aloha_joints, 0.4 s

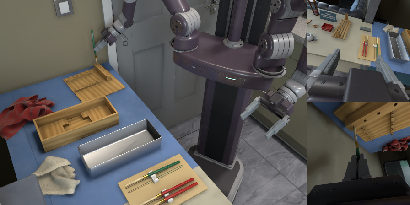R joints 104 41 32 89 -75 -43 23, 85 -684 148, 53 -55 -64, 71 70 0, 8. L joints 42 1 45 130 -70 -61 5, 381 230 277, 79 -39 -47, -44 -90 2, 94. Torso joints 801. Base. Camera 1156 295 971, -66 -38 -65, -50 86 0
[0.731, 0.024, 0.778, 2.271, -1.230, -1.060, 0.094, 1.00, 1.819, 0.715, 0.560, 1.546, -1.304, -0.744, 0.403, 0.08, 0.801, 0.000, 0.000, 0.000]

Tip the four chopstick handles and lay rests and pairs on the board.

[0.730, 0.023, 0.777, 2.272, -1.229, -1.060, 0.094, 1.00, 1.828, 0.707, 0.568, 1.559, -1.306, -0.746, 0.392, 0.00, 0.801, 0.000, 0.000, 0.000]
